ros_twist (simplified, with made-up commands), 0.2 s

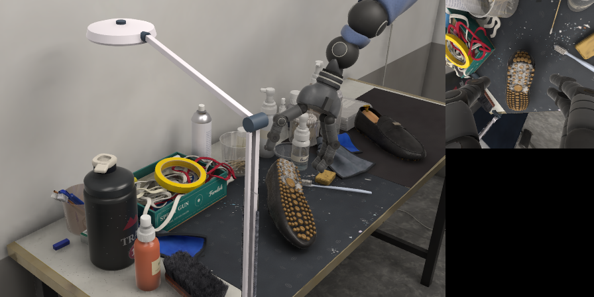R 716 -426 877, 40 27 -88, -90 -6 -43, 118, tips 0 -71 177, 15 69 178, -15 69 178. Camera 1010 765 1493, -8 -89 -45, -100 8 3

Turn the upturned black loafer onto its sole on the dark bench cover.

twist: {linear: {x: 0.010, y: 0.009, z: -0.018}, angular: {x: 0.03, y: 0.03, z: -0.06}}
gripper: {position: 0.117}
thumb: {thumb_x: 0.000, thumb_y: 0.000, thumb_z: 0.000}
index: {index_x: 0.000, index_y: 0.000, index_z: 0.000}
middle: {middle_x: 0.000, middle_y: 0.000, middle_z: 0.000}
